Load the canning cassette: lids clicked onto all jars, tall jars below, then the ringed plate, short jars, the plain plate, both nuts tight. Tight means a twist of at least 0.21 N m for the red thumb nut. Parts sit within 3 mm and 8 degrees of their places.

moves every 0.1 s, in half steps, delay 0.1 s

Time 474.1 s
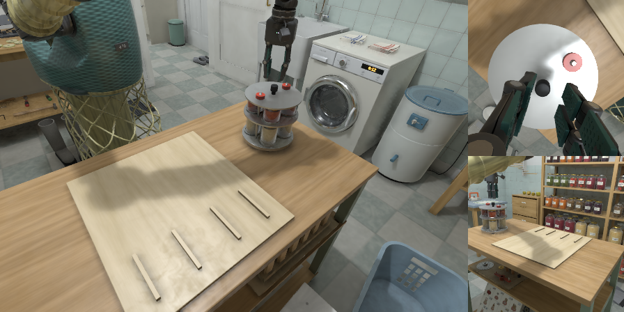C541 R537579445500600500403500526036e423516409

R525502521500466500500
R525504521500466500500
R526506522500464500500
R526508522498464499500
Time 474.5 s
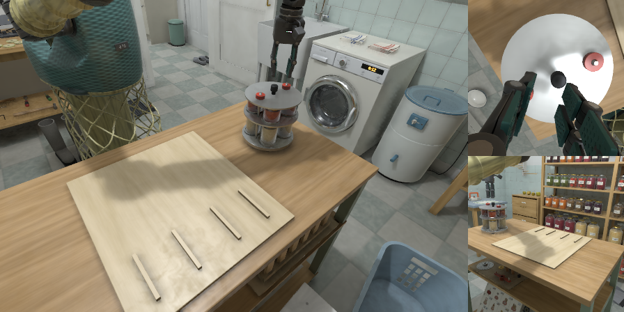C541 R542580449499600500400499500036e428519414

R525512521498466499500
R523518519500468500500
R517526514501476498500
R512530510501484498500
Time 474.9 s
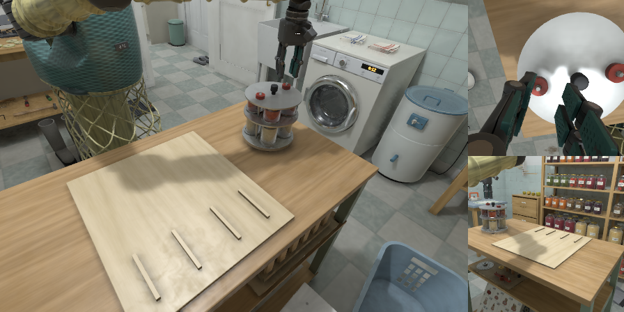C541 R547583453499600500403499475036e433523418

R505518504
R502506501
R500498500498500499500
hold
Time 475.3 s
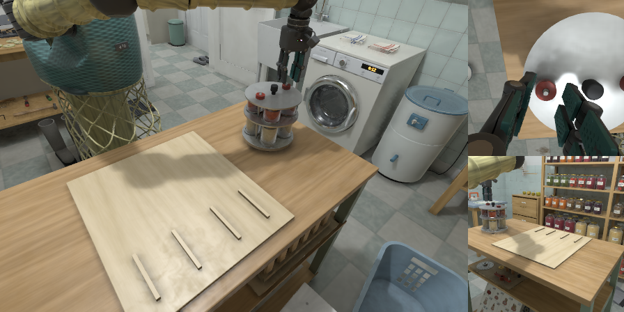C541 R548587454500600500404500471036e434525419

R499502502
R499516502
R500530503
R502534501
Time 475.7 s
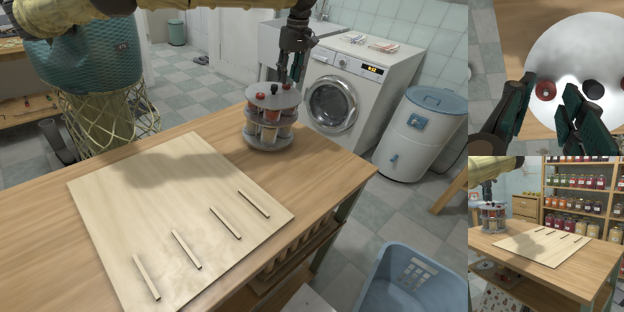C541 R548589454500600500404500471036e434526418

R500528500
R500516500
hold
hold
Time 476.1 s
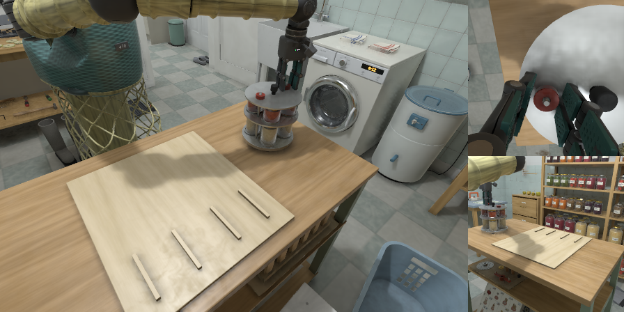C541 R548594454500600500404500471036e434528418

hold
R500498500500500500484
hold
hold
hold
